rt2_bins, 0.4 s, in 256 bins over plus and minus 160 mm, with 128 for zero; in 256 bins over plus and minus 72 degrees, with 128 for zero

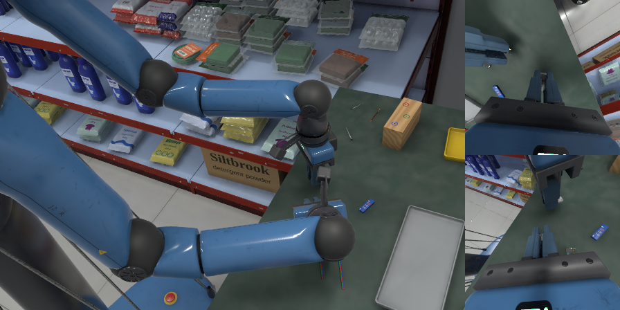R 514 -126 37, 15 77 -62, 98 -19 0, 9. L 554 -51 32, 1 0 -100, -1 100 0, 11. Camera 306 -690 810, 8 71 -70, 95 -27 -16

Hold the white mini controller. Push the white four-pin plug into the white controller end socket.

0 133 134 127 128 128 128 255 117 127 126 128 129 49 254
